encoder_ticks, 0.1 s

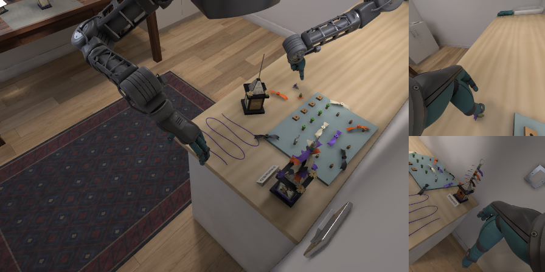R joints -24 56 23 122 76 -68 -26, 412 -385 1016, 1 0 -100, 78 63 0, 96, tips 15 -12 123, 21 106 124, 4 106 125, -13 107 122. L joints 59 52 -124 135 52 -100 -104, 152 290 863, 31 27 -91, 84 -53 12, 21, tips 14 -22 124, 15 -73 125, 6 -44 74, -10 -40 66. Torso joints 450. Base. Camera 815 -533 1612, -55 28 -79, 43 90 1
1777,2680,2309,3433,2910,1276,1754,96,15,-12,123,21,106,124,4,106,125,-13,107,122,2715,2637,642,3586,2643,911,863,21,14,-22,124,15,-73,125,6,-44,74,-10,-40,66,450,0,0,2048

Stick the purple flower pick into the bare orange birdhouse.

1777,2680,2309,3433,2910,1276,1754,96,15,-12,123,21,106,124,4,106,125,-13,107,122,2754,2597,609,3585,2671,912,693,21,15,-22,124,15,-73,125,6,-44,74,-10,-40,66,450,0,0,2048
